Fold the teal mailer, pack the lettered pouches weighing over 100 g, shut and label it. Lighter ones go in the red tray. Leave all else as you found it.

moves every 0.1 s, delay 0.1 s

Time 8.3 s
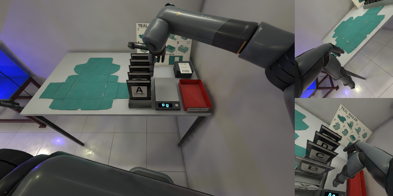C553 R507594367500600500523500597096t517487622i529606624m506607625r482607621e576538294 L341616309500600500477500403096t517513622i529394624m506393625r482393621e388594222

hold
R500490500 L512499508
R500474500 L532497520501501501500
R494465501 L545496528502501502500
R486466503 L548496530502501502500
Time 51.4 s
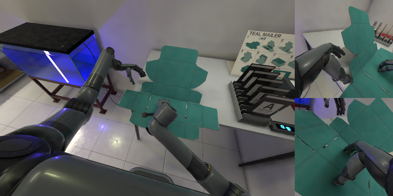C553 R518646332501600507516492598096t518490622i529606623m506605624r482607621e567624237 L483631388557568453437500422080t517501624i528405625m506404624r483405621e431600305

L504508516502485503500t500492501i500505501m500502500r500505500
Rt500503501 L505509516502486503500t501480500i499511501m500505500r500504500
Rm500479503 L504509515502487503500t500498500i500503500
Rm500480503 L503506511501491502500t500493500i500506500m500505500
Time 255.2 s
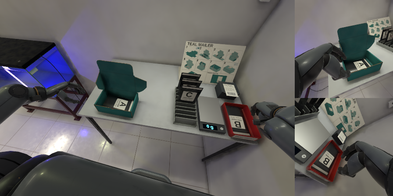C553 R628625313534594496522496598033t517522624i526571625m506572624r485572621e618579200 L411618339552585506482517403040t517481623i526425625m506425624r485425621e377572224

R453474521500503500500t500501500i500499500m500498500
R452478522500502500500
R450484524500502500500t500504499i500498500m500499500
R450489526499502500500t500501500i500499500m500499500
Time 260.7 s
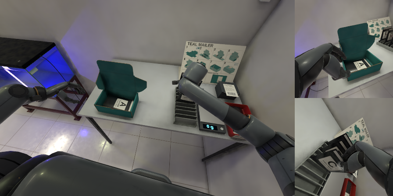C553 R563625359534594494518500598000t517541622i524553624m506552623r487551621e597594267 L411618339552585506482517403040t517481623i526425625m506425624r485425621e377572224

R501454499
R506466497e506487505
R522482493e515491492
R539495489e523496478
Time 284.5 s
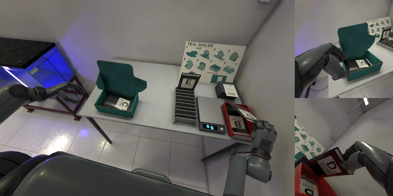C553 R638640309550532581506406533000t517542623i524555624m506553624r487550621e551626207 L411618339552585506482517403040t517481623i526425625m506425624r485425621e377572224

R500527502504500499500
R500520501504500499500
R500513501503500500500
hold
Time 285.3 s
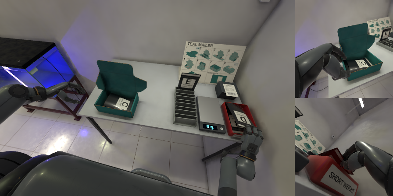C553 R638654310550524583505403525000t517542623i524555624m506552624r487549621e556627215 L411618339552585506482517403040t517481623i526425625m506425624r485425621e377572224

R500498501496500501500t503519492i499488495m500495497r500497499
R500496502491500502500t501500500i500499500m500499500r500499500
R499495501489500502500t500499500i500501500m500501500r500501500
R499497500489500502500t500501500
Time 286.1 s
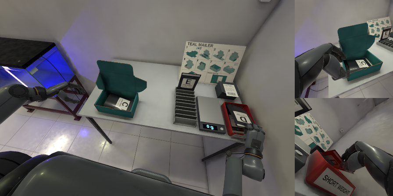C553 R638653311548548573509414550000t517539624i524557625m506554625r487550621e554626206 L411618339552585506482517403040t517481623i526425625m506425624r485425621e377572224

R501500499481500504500t499491500i501508500m500509500r499508499
R501500499481500504500t500495500i500503500m500503500r499506500
R501502499480500503500t500491500i501507500m500507500r499510500
R501503500480500503500t500497500i500502500m500502500r500505501
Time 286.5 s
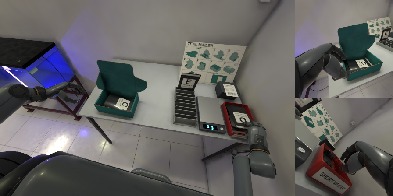C553 R638654310545569556514432572015t516531624i525564625m506562625r486559620e563623197 L411618339552585506482517403040t517481623i526425625m506425624r485425621e377572224

R501504500481500504500t500494500i501507500m500507500r499508500
R501504500481500504500t500499500i500502500m500503500r500503500
R501504499480500503500t500495500i500504500m500505500r499506500
R501503500480500503500t500498500i500501500m500502500r500503500
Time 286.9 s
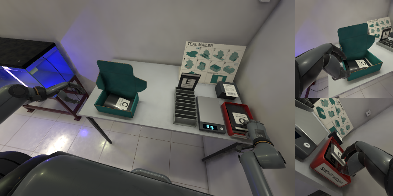C553 R638656310541585534517456588027t516525624i526570625m506568625r486568621e584613191 L411618339552585506482517403040t517481623i526425625m506425624r485425621e377572224

R501502500480500504500t500494500i500502500m500504500r500504500
R501498499481500504500m500502500r500502500
R501488499484500503500t501493500i500502500m500502500r500502500
R500476500488500503500i500501500
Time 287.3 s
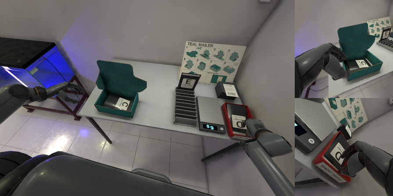C553 R638657309537592511518481596031t517524623i526571625m506571625r485571621e604600195 L411618339552585506482517403040t517481623i526425625m506425624r485425621e377572224

R500460500493500502500t500499500e524468506
R499448500i500499500m500499500r500499500
R494448502t500505500i500497500m500498500
R486453505499500500500t500502500i500499500m500499500
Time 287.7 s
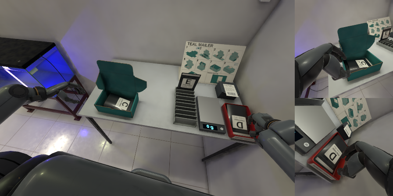C553 R638642308534594497519496598037t517519623i526572625m506572625r485573621e613587197 L411618339552585506482517403040t517481623i526425625m506425624r485425621e377572224

R474457509t500503500i500498500m500499500
R464460513499500500500t500501500i500500499r500499500
R458465515499500500500i500500499
R454470517i500501500
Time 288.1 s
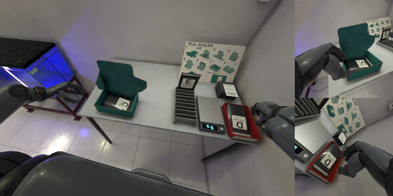C553 R627623312534594496518497598031t517523623i526570625m506571625r485571621e617582200 L411618339552585506482517403040t517481623i526425625m506425624r485425621e377572224

R452475518499500501500t500503500i500498501m500499500e508498536
R451479519t500501501i500500501e505501542
R454486521499499500500t500502500
R458493523499499500500t500499500
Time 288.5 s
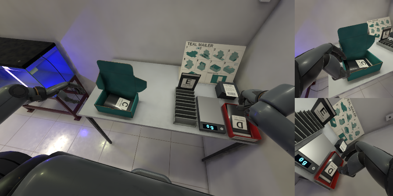C553 R609613318534594495519499598030t517524623i526570625m506570625r485571621e620582215 L411618339552585506482517403040t517481623i526425625m506425624r485425621e377572224

R462498527
R465500531
R468501537
R471501542
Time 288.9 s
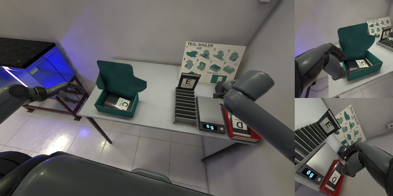C553 R590610330534594494518500598030t517523624i526570625m506570625r485571621e617588236 L411618339552585506482517403040t517481623i526425625m506425624r485425621e377572224

R473501547
R475501550
R478502552
R481504553
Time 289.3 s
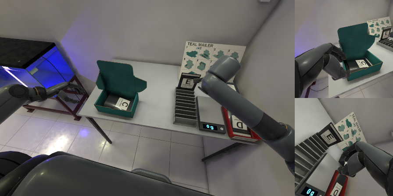C553 R578611350534594493519500598030t517523624i526570625m506570625r485571621e607590258 L411618339552585506482517403040t517481623i526425625m506425624r485425621e377572224

R483505554
R485505554501500500500e469486538
R488506555e467483536
R490506551e466483532
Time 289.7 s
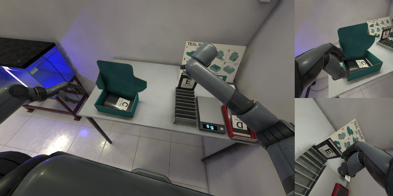C553 R571613371534594493519501598030t517523624i526570625m506570625r485571621e593586276 L411618339552585506482517403040t517481623i526425625m506425624r485425621e377572224

R495504532
R499501511
R502501500
hold
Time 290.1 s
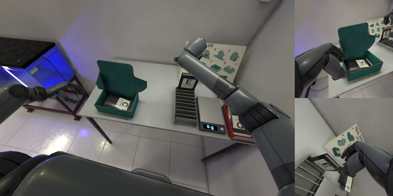C553 R568614388534594493519501598030t517523624i526570625m506570625r485571621e584580285 L411618339552585505482517403040t517481623i526425625m506425624r485425621e377572224

hold
hold
R500501501
hold
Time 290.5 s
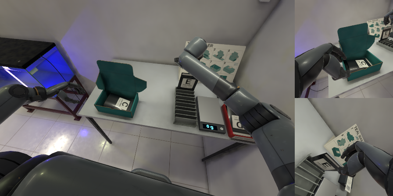C553 R568615388534594494518500598030t517523624i526570625m506570625r485571621e584581285 L411618339552585506482517403040t517481623i526425625m506425624r485425621e377572224

R500500500
R500500500
hold
hold
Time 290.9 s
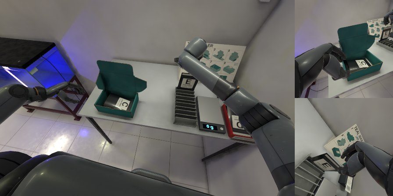C553 R568615388534594494518500598030t517523624i526570625m506570625r485571621e584581285 L411618339552585506482517403040t517481623i526425625m506425624r485425621e377572224

R500510499t500505500i499494500m500495500r500495500
R500519499
R501523499t500505500i499493500m500495500r500495500
R501521499t500504500m500496500r500495500
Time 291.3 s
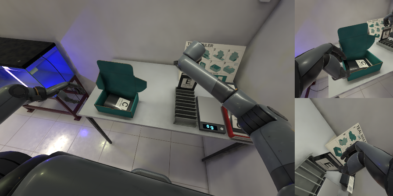C553 R568620388534594494518500598022t517527624i525565625m506565625r486567621e583582285 L411618339552585506482517403040t517481623i526425625m506425624r485425621e377572224

R500514499t500504500
Rt500505499i500496499m500498499
Rt500501500i500499500m500499500
Rt500504499i500496499m500498500r500495500
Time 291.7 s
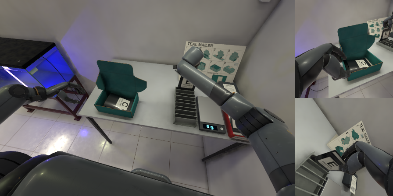C553 R568625388534594494518500598013t517532623i525561625m506562624r486562621e583585284 L411618339552585506482517403040t517481623i526425625m506425624r485425621e377572224

Rt501515495i499490497m500495498r501493500
Rt500503500i500495500m500496500r500496500
Ri500498501m500496501r500495500
Rt499492502i500504501m500497501r500495500
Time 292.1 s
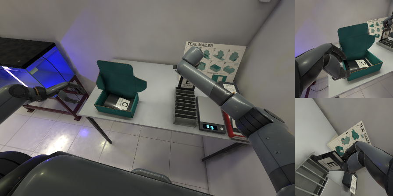C553 R568625388534594494518500598000t518540621i524555624m506558623r487557621e583585284 L411618339552585506482517403040t517481623i526425625m506425624r485425621e377572224

Rm500495500
Rt500504499i500496499m500498499
Rt502521493i499486495m500495497
Rt504533485i498479491m500493495r500499500
